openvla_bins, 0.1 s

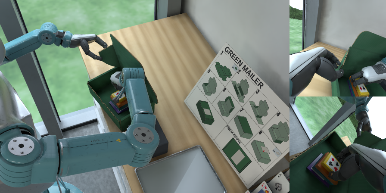R -85 -18 1313, 15 52 84, -60 -63 50, 40, tips 15 17 125, 21 71 125, 4 72 125. L -168 -156 1311, 64 77 4, -68 59 -44, 16, tips 17 -36 121, 20 -69 124, 4 -66 123. Base. Camera 1908, -1 -62 -79

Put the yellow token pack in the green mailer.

128 128 128 128 128 128 68 128 128 128 127 129 128 128 128 128 136 130 126 127 119 117 55 128 130 128 128 127 128 128 128 128 128 128 128
